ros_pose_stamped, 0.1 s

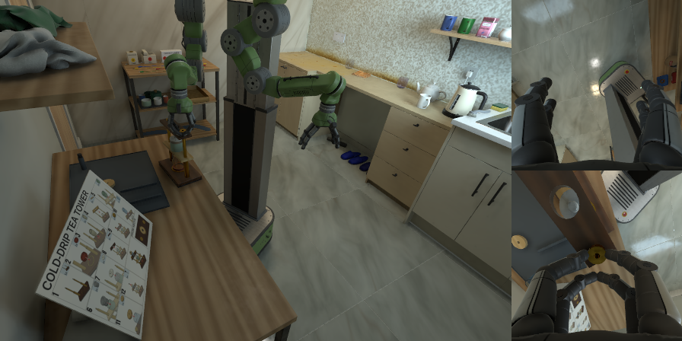R 368 -5 259, 1 -1 -100, -64 77 -1, 21, tips 18 -18 146, 18 19 146, -18 6 141, -18 -6 141. L 53 465 237, 0 0 -100, 67 -74 0, 126, tips 18 74 147, 18 -74 147, -18 -74 147, -18 74 147. Base. Camera 1074 766 791, -71 -42 -57, -54 84 7
right_pose: {position: {x: 0.3676, y: -0.0049, z: 0.2594}, orientation: {x: -0.342, y: 0.940, z: -0.007, w: 0.000}}
right_gripper: {position: 0.0208}
right_thumb: {thumb_x: 0.0181, thumb_y: -0.0178, thumb_z: 0.1461}
right_index: {index_x: 0.0184, index_y: 0.0190, index_z: 0.1460}
right_middle: {middle_x: -0.0184, middle_y: 0.0059, middle_z: 0.1415}
right_ring: {ring_x: -0.0184, ring_y: -0.0058, ring_z: 0.1415}
left_pose: {position: {x: 0.0532, y: 0.4647, z: 0.2365}, orientation: {x: 0.933, y: 0.361, z: -0.001, w: 0.001}}
left_gripper: {position: 0.1261}
left_thumb: {thumb_x: 0.0184, thumb_y: 0.0740, thumb_z: 0.1466}
left_index: {index_x: 0.0184, index_y: -0.0741, index_z: 0.1465}
left_middle: {middle_x: -0.0184, middle_y: -0.0741, middle_z: 0.1465}
left_ring: {ring_x: -0.0184, ring_y: 0.0741, ring_z: 0.1465}
base: {forward: 0.0000, left: 0.0000, turn_left: 0.000}

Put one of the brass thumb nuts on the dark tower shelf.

right_pose: {position: {x: 0.3700, y: -0.0130, z: 0.2589}, orientation: {x: -0.098, y: 0.995, z: -0.007, w: 0.003}}
right_gripper: {position: 0.0062}
right_thumb: {thumb_x: 0.0184, thumb_y: -0.0020, thumb_z: 0.1399}
right_index: {index_x: 0.0184, index_y: -0.0031, index_z: 0.1374}
right_middle: {middle_x: -0.0184, middle_y: -0.0020, middle_z: 0.1379}
right_ring: {ring_x: -0.0184, ring_y: 0.0021, ring_z: 0.1379}
left_pose: {position: {x: 0.0531, y: 0.4642, z: 0.2366}, orientation: {x: 0.933, y: 0.361, z: 0.000, w: 0.001}}
base: {forward: -0.0001, left: 0.0000, turn_left: 0.000}
